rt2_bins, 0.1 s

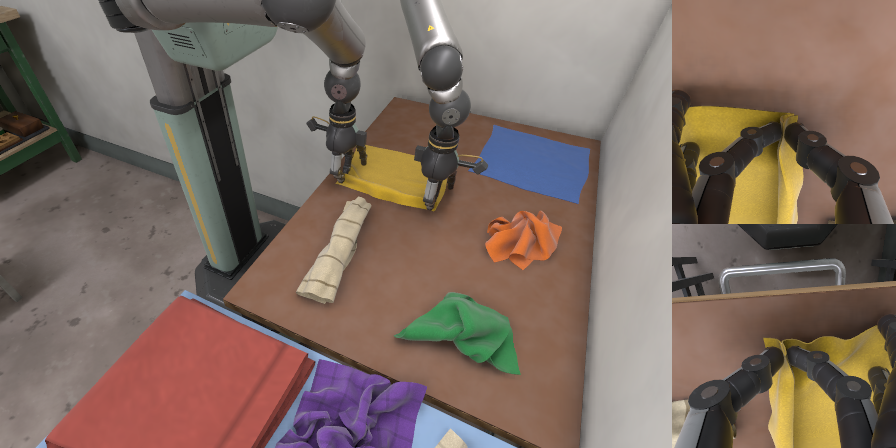R 369 -36 822, 0 -1 -100, 0 100 -1, 0, tips 0 -9 146, 23 78 145, 0 9 148, -23 78 145. L 598 -35 822, 1 0 -100, 0 -100 0, 0, tips 0 9 146, 23 -78 145, 0 -8 149, -23 -78 145. Base. Camera 725 -750 1429, -34 63 -70, 89 45 -2

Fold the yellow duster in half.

0 128 128 129 128 128 128 255 128 128 128 128 128 128 128 128 128 128 128 128 128 128 129 128 128 128 254 128 128 128 128 128 128 128 128 128 128 128 128 128 128 128
